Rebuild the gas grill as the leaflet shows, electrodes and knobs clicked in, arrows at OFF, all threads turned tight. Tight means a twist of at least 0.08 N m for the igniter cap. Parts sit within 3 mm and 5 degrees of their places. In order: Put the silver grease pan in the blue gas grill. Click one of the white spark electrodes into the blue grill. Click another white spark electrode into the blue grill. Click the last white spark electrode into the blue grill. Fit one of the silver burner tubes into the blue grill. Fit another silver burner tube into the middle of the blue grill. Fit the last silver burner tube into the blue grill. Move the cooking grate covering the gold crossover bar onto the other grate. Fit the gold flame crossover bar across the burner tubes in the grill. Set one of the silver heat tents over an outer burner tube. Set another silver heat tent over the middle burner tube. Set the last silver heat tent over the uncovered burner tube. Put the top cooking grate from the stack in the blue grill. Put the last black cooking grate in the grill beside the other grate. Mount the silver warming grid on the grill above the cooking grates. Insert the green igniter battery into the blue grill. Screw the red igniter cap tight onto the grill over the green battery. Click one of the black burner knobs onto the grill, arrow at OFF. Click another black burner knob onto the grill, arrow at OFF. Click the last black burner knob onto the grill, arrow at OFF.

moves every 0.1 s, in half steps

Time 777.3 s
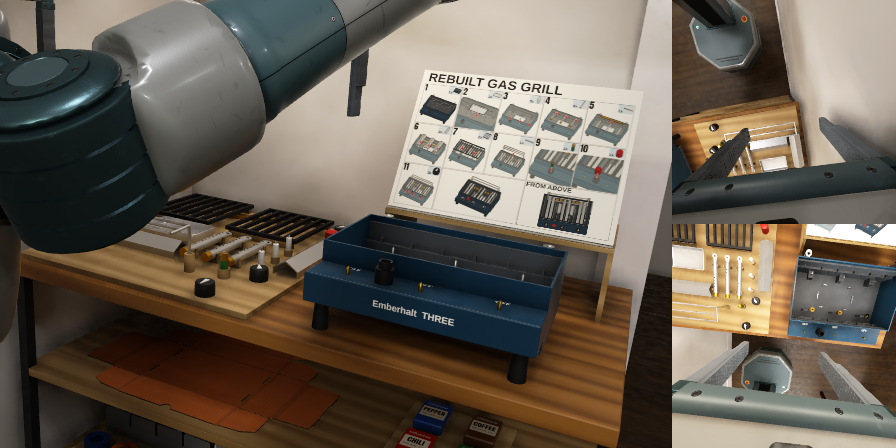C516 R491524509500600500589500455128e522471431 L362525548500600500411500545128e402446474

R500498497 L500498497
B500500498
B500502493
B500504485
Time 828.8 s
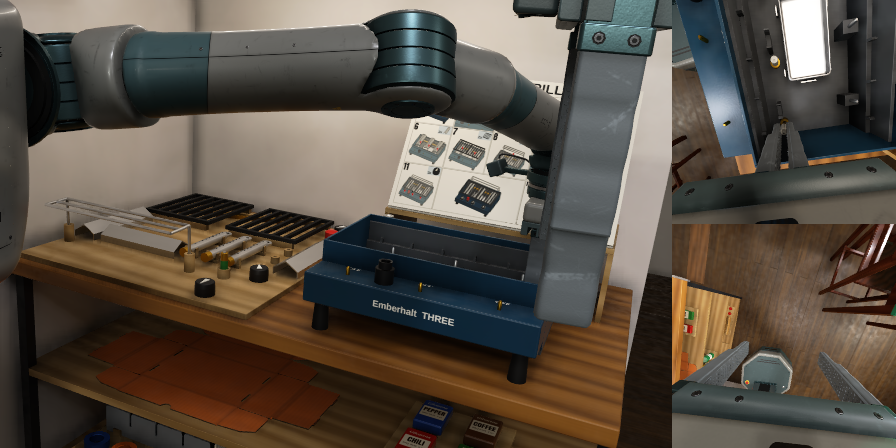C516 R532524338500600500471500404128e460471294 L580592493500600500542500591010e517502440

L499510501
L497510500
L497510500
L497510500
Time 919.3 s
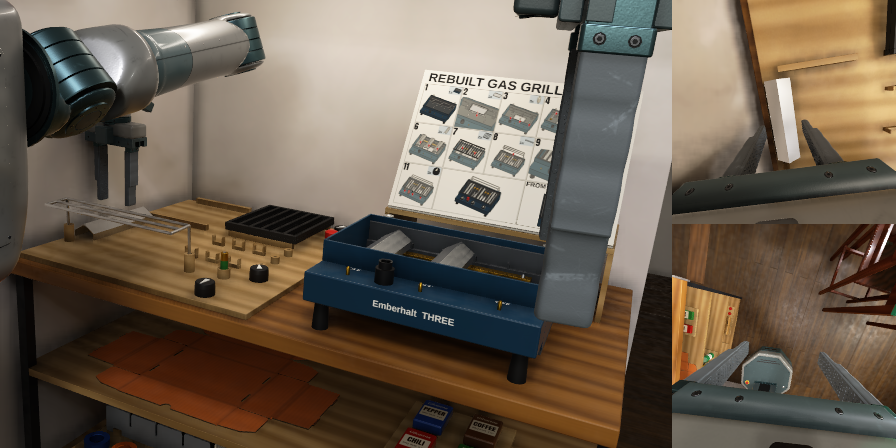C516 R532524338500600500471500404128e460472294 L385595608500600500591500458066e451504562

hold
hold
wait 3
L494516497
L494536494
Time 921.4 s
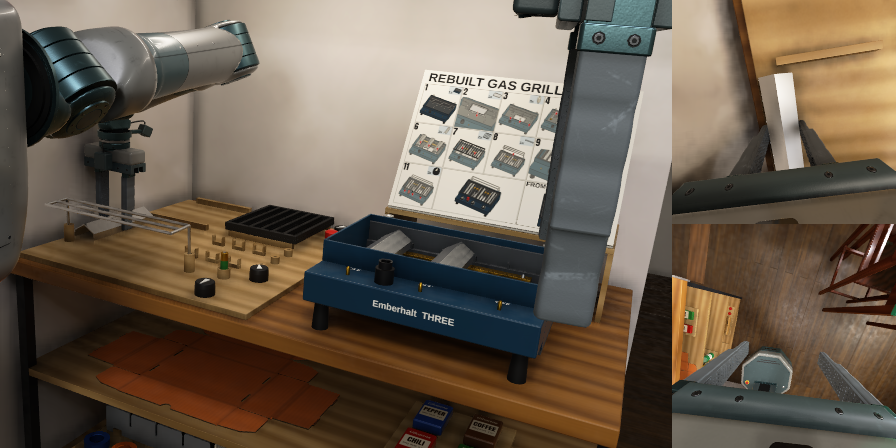C516 R532524338500600500471500404128e460471294 L384608608500600500591500458054e448508563

hold
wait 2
L499480499
L500458497
L504426496
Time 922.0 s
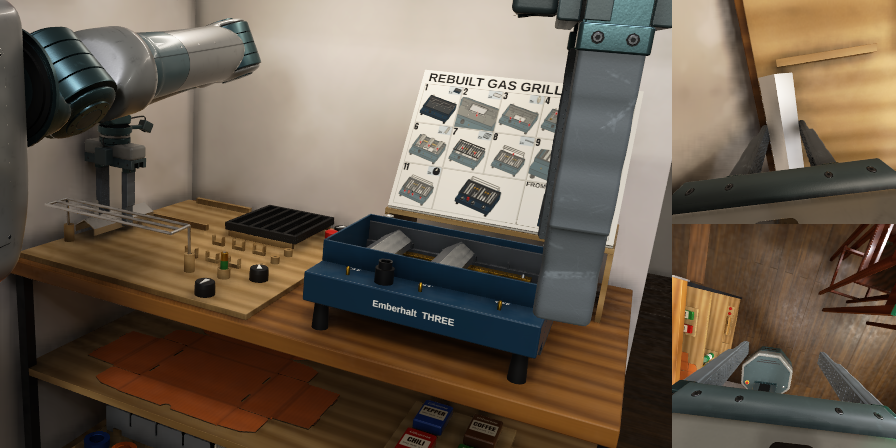C516 R532524339500600500471500404128e460471294 L384604608500600500591500458054e449507563

L510400490
L525386483
L544382476
L563392467
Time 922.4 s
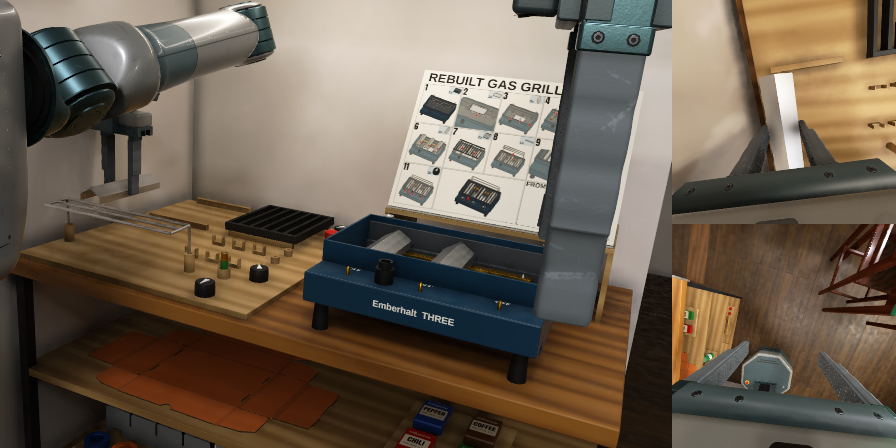C516 R532524338500600500471500404128e460471294 L390585605500600501591501459054e456499559

L582408457499500499500
L596426449
L606444444
L613460440
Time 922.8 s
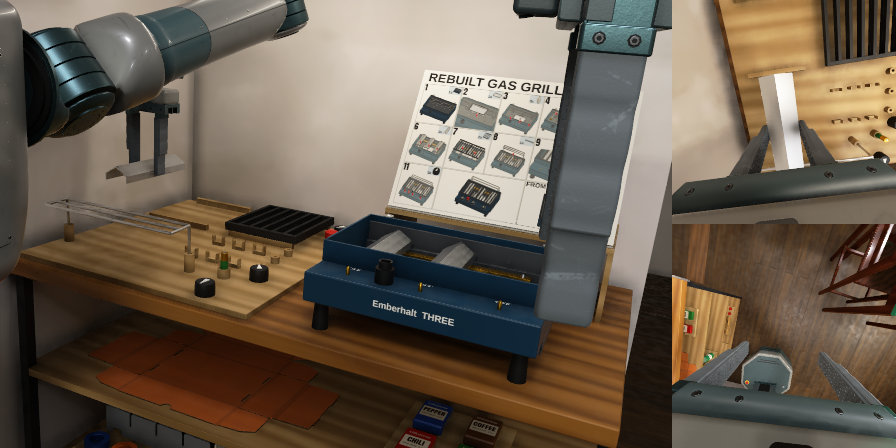C516 R532524338500600500471500404128e460471294 L407573596500600501591501458054e470486548

L616474440
L617484439
L617492439
L617494439
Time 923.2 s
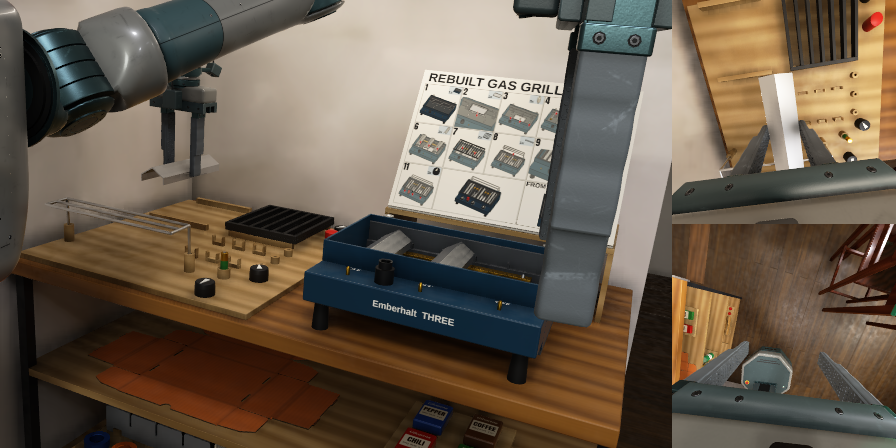C516 R532524338500600500471500404128e460471294 L427571586500600500591501458054e484478532

L618496440
L620496439
L620498439
L618498437
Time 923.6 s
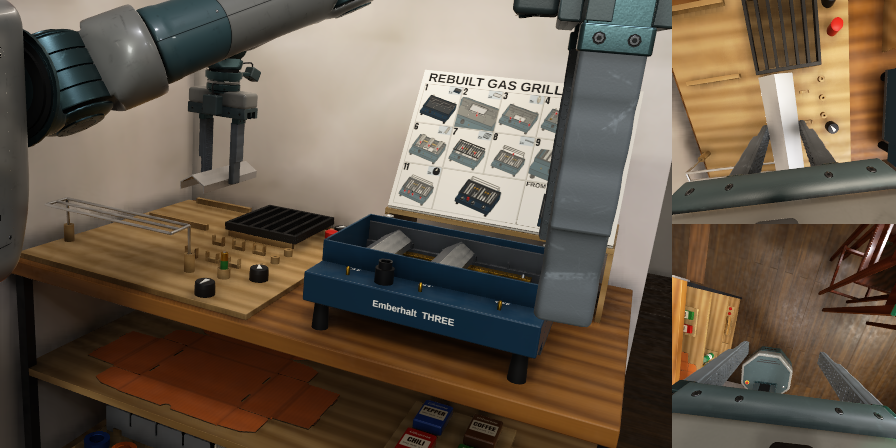C516 R532524338500600500471500404128e460471294 L449570575499600500591501458054e497475515

L617496439
L617496439
L617496439
L618498437
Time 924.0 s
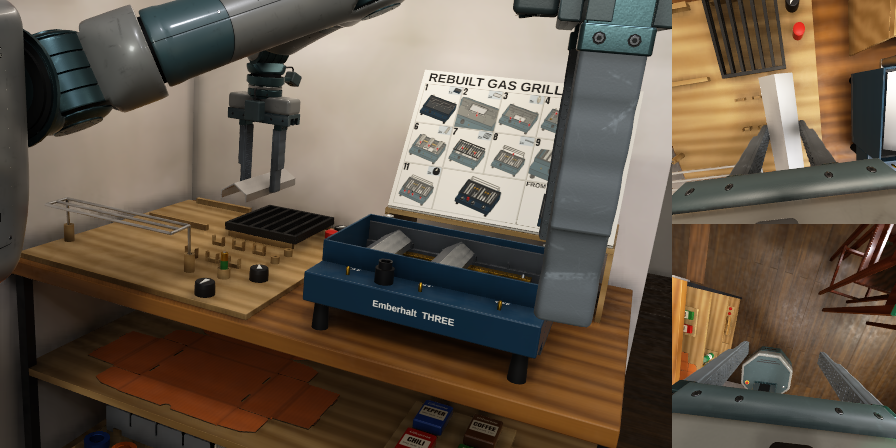C516 R532524338500600500471500404128e460471294 L469570565499600500591501459054e506475496

L618496437
L618496437
L617496439
L618496440500500497500
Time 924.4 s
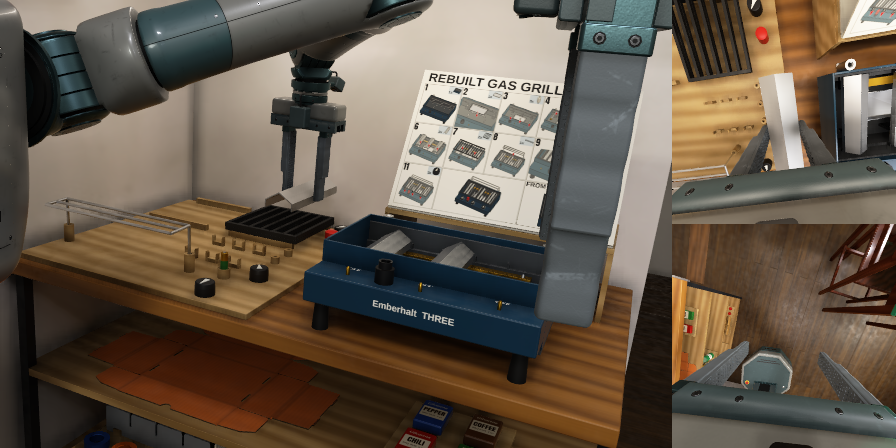C516 R532524338500600500471500404128e460471294 L490570554499600500591501459054e512478478

L617496439
L618496437
L618496437
L618496440499500499500
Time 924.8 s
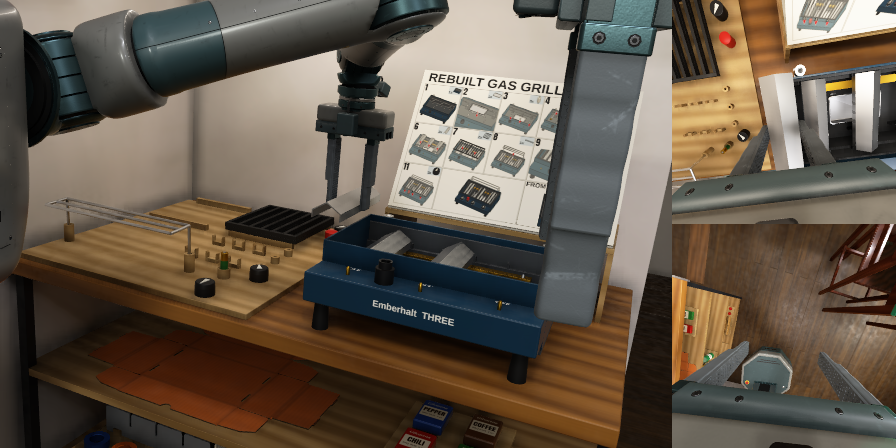C516 R532524338500600500471500404128e460471294 L511570543500600500591501459054e515482463

L618496440
L617498439
L618496437
L618496437
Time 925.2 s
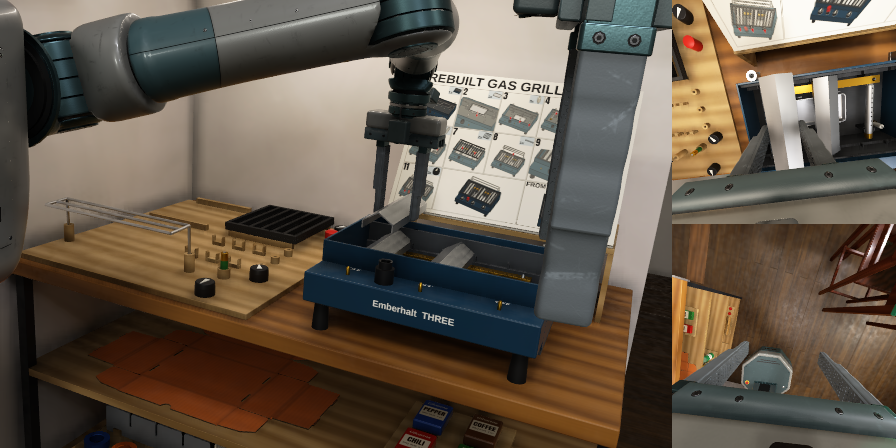C516 R532524338500600500471500404128e460471294 L532570533499600500591501459054e516486452

L618496437
L617496439
L617496439
L617496439
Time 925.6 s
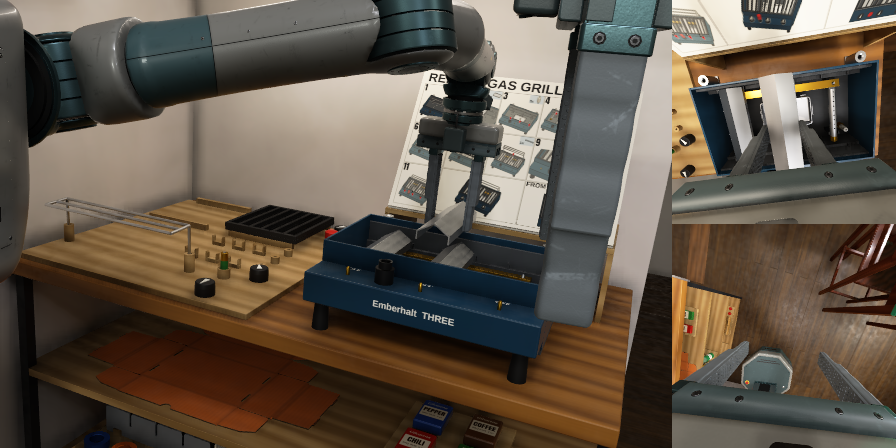C516 R532524338500600500471500404128e460471294 L553570522499600500591501459054e516490447

L617496439
L614498441
L606502444
L583516456
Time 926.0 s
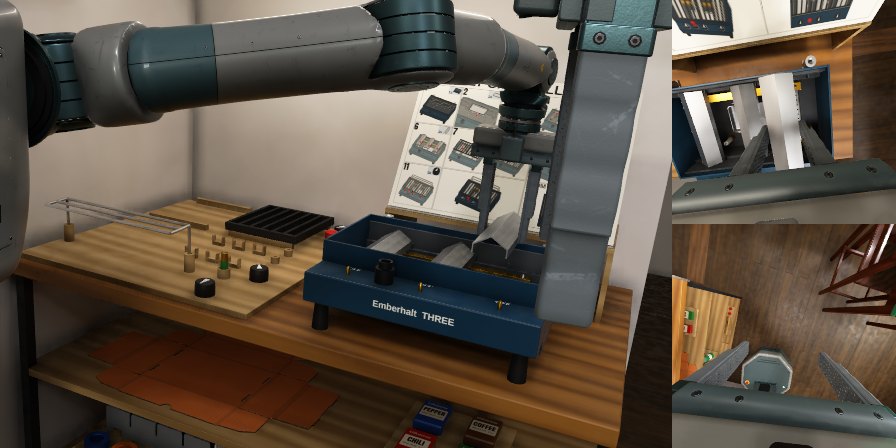C516 R532524338500600500471500404128e460471294 L573571512499600500591501459054e517495447

L559530469
L532534484
L513530493
L501516499
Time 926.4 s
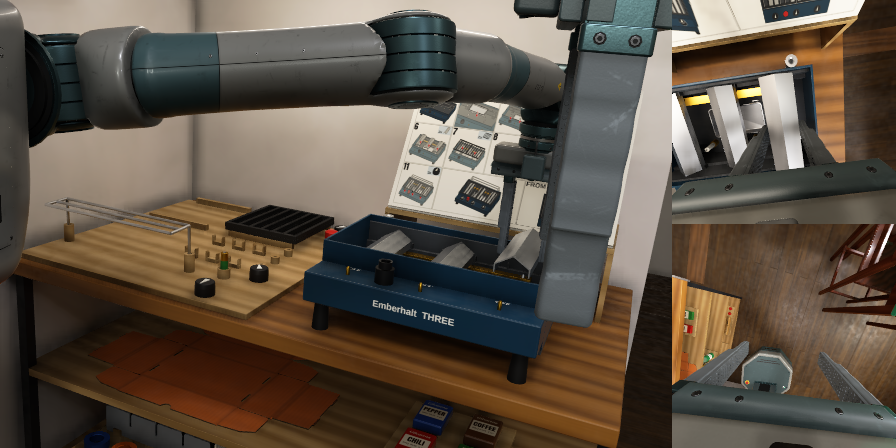C516 R532524338500600500471500404128e460471294 L579577509500600500591500459054e518500449

L497506500
hold
hold
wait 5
L494510497
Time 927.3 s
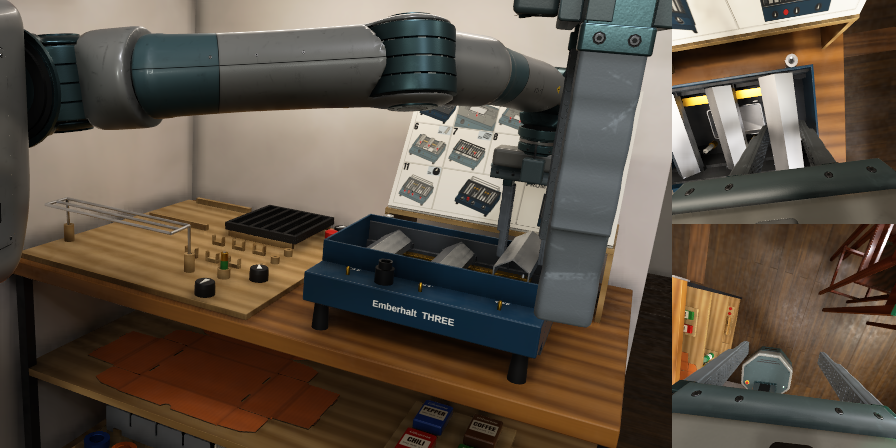C516 R532524338500600500471500404128e460471294 L579578509500600500591500459054e519501449

L493524496501502501500
L494538494
L497540497
L499536499501500499500
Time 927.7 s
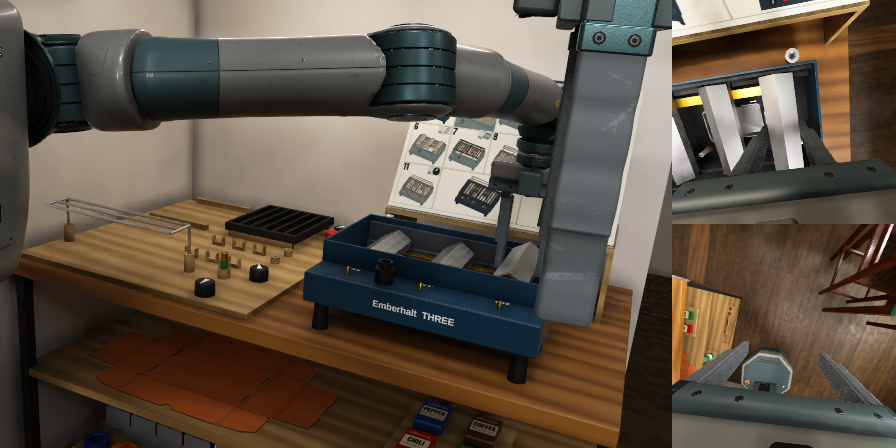C516 R532524338500600500471500404128e460471294 L579583508499600500591501458054e519505449

L497530500
L496520499
L496514499
hold
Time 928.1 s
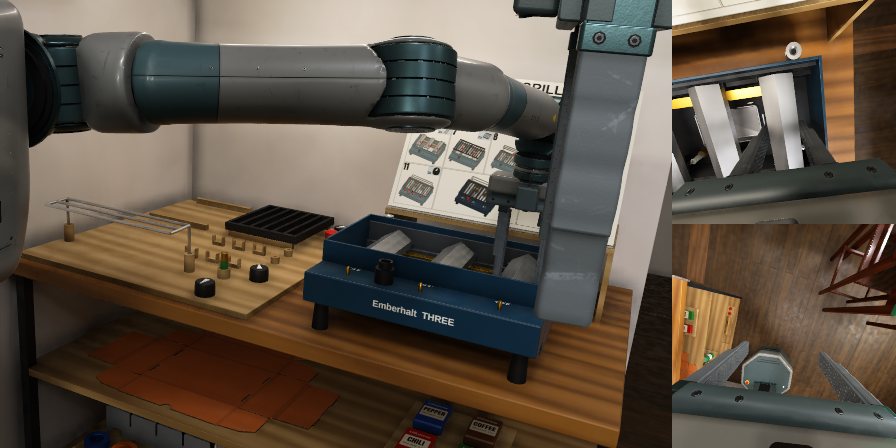C516 R532524338500600500471500404128e460471294 L579588508500600501591500458054e519508448

L499502499
hold
hold
L497496500
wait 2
